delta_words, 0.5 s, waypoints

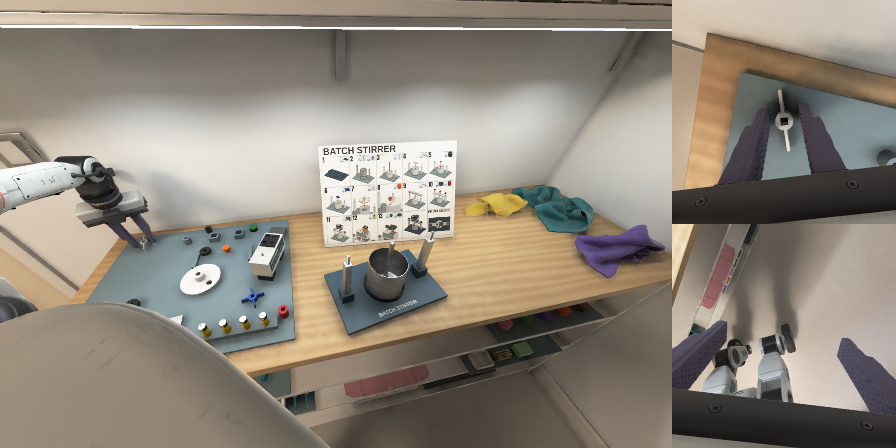R 393 229 6, 0 100 0, 53 0 -85, 128. L -595 484 497, -10 98 15, 84 0 55, 34. Base. Head 33 40. Camera 1357, 0 64 77, 100 0 0

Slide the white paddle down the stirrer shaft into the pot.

L right 0 tipaway 0 close 34 B500500500
